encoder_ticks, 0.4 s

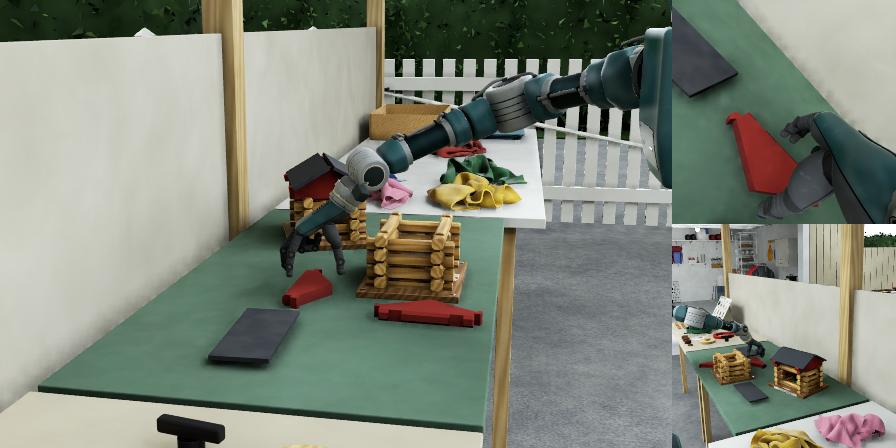R joints 73 45 -97 70 70 -33 22, 678 -242 51, 0 0 -100, 97 24 0, 85, tips 15 -4 125, 24 97 126, 6 97 126, -10 41 66, -21 39 60. Torso joints 743. Base. Camera 299 1320 524, 20 -95 -23, -98 -21 -1
2881,2562,948,2844,2849,1673,2300,85,15,-4,125,24,97,126,6,97,126,-10,41,66,-21,39,60,743,0,0,2048

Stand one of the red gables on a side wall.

2860,2543,951,2805,2868,1695,2267,85,15,-3,125,24,97,126,6,97,126,-10,41,66,-21,39,60,743,0,0,2048
